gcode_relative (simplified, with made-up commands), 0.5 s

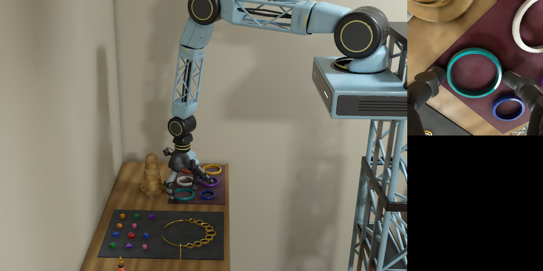R 607 -279 23, 0 0 -100, -70 -71 1, 84, tips 0 -56 176, 30 121 160, 0 51 177, -30 121 160. Camera 472 1618 1059, 3 -92 -39, -100 -3 0

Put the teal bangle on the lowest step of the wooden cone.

G91 G1 X0.0 Y0.0 Z0.0 A0.0 B0.0 C0.0 S66.4
M100 (thumb) 0.0 -4.1 0.0
M100 (index) 0.0 -7.7 6.5
M100 (middle) 0.0 -6.2 0.1
M100 (ring) 0.0 -7.7 6.5
